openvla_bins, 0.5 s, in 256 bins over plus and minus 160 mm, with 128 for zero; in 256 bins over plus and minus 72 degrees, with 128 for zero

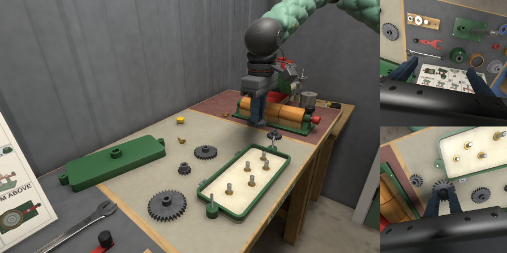R 191 -29 612, 7 89 45, -71 36 -61, 20. L -264 34 176, 7 89 45, -71 36 -61, 110. Camera 366, -7 -89 -45

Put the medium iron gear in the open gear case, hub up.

128 170 90 128 128 128 1 128 128 128 128 128 128 255
